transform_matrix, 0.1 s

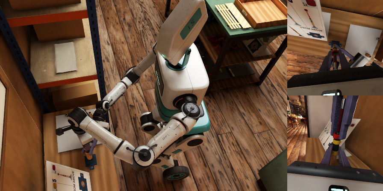R 534 266 131, 36 92 -17, 93 -36 1, 26. L 532 260 199, 1 0 -100, 42 -91 0, 29. Base. Camera 387 796 1311, -12 -58 -81, -99 14 5
right matrix: 0.055 0.932 0.358 0.534 0.161 -0.362 0.918 0.266 0.985 0.007 -0.170 0.131; gripper: 0.026
left matrix: 0.909 0.416 0.006 0.532 0.416 -0.909 0.002 0.260 0.006 0.000 -1.000 0.199; gripper: 0.029
base: 0.000 0.000 0.000

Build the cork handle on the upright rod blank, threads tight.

right matrix: 0.061 0.932 0.357 0.534 0.159 -0.363 0.918 0.266 0.985 0.001 -0.170 0.131; gripper: 0.000
left matrix: 0.999 -0.051 -0.002 0.531 -0.051 -0.999 0.001 0.260 -0.003 -0.001 -1.000 0.198; gripper: 0.001
